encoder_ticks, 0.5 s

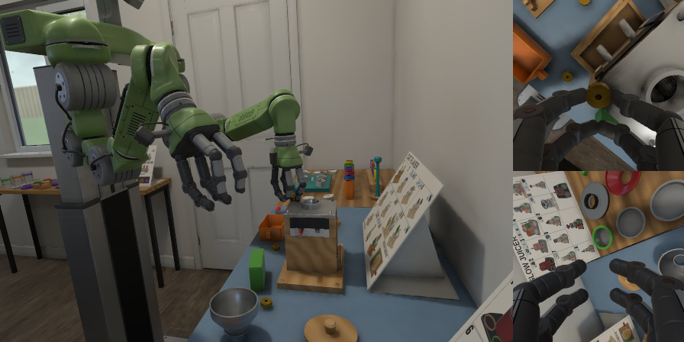R joints 28 -26 93 67 138 121 -42, 512 -429 330, 52 -28 -81, -72 38 -59, 24, tips 18 -20 146, 18 20 147, -18 20 146, -18 -20 147. L joints -25 11 75 21 129 136 -72, 538 -18 193, 0 0 -100, 69 -73 0, 19, tips 18 17 146, 18 -18 146, -18 -6 141, -18 5 142. Torso joints 748. Base. Camera 699 -873 466, -27 94 -21, 96 26 -8
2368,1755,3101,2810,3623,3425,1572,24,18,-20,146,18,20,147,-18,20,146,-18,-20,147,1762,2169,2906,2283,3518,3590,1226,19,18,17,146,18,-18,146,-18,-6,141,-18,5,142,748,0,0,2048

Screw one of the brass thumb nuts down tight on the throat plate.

2368,1757,3100,2809,3623,3424,1572,24,19,-20,147,18,20,147,-18,20,147,-18,-20,147,1777,2132,2982,2225,3540,3558,648,4,18,5,141,18,1,138,-18,-1,139,-18,1,140,748,0,0,2048
